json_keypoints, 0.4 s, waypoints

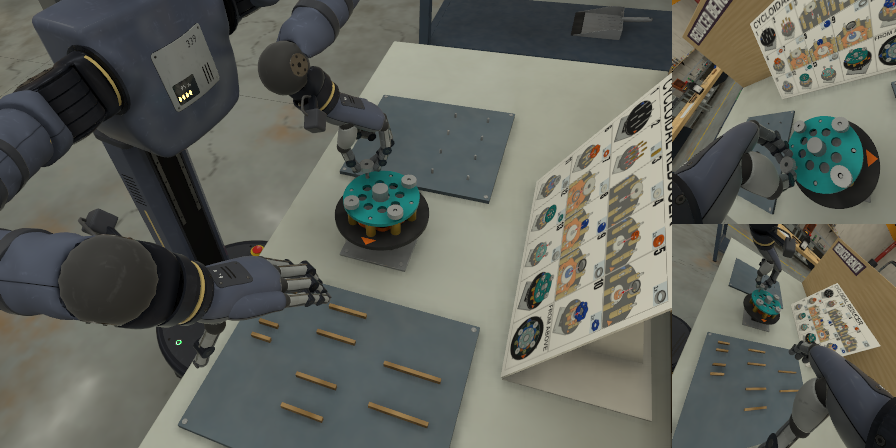R 540 -360 192, 0 0 -100, 34 94 0, 96, tips 15 -26 115, 21 119 115, 4 121 117, -12 121 113, -28 117 92. L 481 3 130, 0 0 -100, -70 -71 0, 17, tips 15 -30 124, 24 -62 125, 6 -61 125, -10 -42 56, -22 -42 51. Base. Camera 830 -571 707, -41 55 -73, 85 51 -9
{"right": {"points": [539.7, -359.7, 312.1, 519.9, -414.2, 192.1, 559.5, -305.2, 192.1], "thumb": [15.1, -26.3, 114.8], "index": [21.4, 119.4, 115.2], "middle": [4.0, 120.5, 116.6], "ring": [-12.0, 120.6, 112.8], "little": [-28.2, 117.2, 92.0]}, "left": {"points": [481.1, 2.3, 249.7, 468.2, -10.4, 129.7, 494.2, 15.8, 129.8], "thumb": [15.3, -30.1, 124.1], "index": [23.6, -62.4, 125.3], "middle": [6.1, -61.4, 125.3], "ring": [-10.5, -42.2, 56.3], "little": [-22.0, -41.9, 51.3]}, "base": [0.0, 0.0, 0.000]}

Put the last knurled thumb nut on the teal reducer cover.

{"right": {"points": [539.7, -359.5, 312.2, 519.9, -414.0, 192.2, 559.5, -305.0, 192.2], "thumb": [14.9, -25.9, 114.6], "middle": [4.0, 120.2, 116.5], "little": [-28.0, 117.2, 91.9]}, "left": {"points": [481.4, 1.5, 239.7, 473.7, -5.8, 119.7, 489.2, 9.8, 119.7], "thumb": [16.0, -42.0, 120.7], "index": [22.6, -56.0, 123.5], "middle": [5.8, -55.8, 123.0], "ring": [-10.2, -42.0, 56.4], "little": [-21.4, -41.5, 51.6]}}
